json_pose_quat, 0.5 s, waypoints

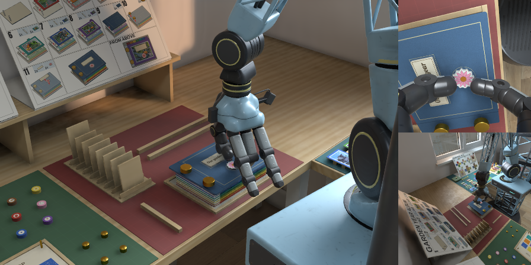R 440 19 57, 0 0 -100, -99 15 0, 16, tips 0 -22 158, 30 123 159, 0 17 160, -30 119 162. Camera -335 735 747, 68 -54 -50, -62 -78 0
{"arm": {"position": [0.440, 0.019, 0.057], "rotation": [0.001, -0.653, 0.757, 0.002], "gripper": 0.016, "thumb": [0.000, -0.022, 0.158], "index": [0.030, 0.123, 0.159], "middle": [0.000, 0.017, 0.160], "ring": [-0.030, 0.119, 0.162]}}

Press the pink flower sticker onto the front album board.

{"arm": {"position": [0.440, 0.019, 0.048], "thumb": [0.000, -0.020, 0.157], "index": [0.030, 0.122, 0.159], "middle": [0.000, 0.018, 0.160], "ring": [-0.030, 0.124, 0.158]}}
